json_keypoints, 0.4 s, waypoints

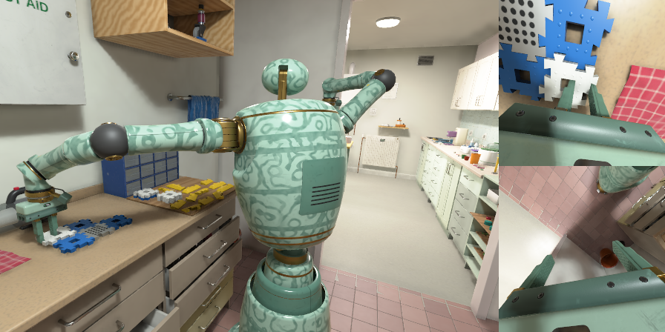R 326 -468 328, 0 0 -100, 0 100 0, 110. L 273 741 21, -1 0 -100, -58 81 0, 26. Base. Camera -662 593 445, 83 -50 -24, -51 -86 4
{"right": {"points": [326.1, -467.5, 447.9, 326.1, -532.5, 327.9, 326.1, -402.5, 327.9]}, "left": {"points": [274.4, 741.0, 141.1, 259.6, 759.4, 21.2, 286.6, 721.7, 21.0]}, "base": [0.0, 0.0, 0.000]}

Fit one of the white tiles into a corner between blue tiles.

{"right": {"points": [326.1, -466.9, 448.2, 326.2, -532.0, 328.3, 326.2, -402.0, 328.2]}, "left": {"points": [274.0, 741.0, 134.1, 262.8, 755.2, 14.3, 282.0, 728.0, 13.9]}, "base": [0.0, 0.1, 0.000]}
